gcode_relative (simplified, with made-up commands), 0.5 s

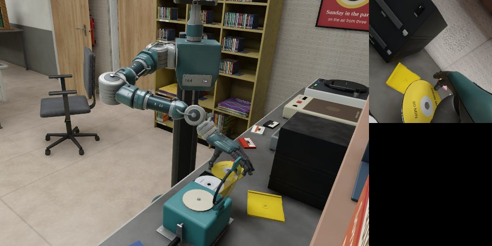R 555 97 137, 23 13 -96, 42 88 22, 96, tips 16 -23 117, 23 121 117, 4 97 126, -14 121 116, -28 113 96. Camera 1346 -143 662, -91 8 -41, 7 100 5

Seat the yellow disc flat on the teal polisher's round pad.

G91 G1 X15.1 Y-52.7 Z14.3 A-0.5 B0.3 C-20.6 S96.0
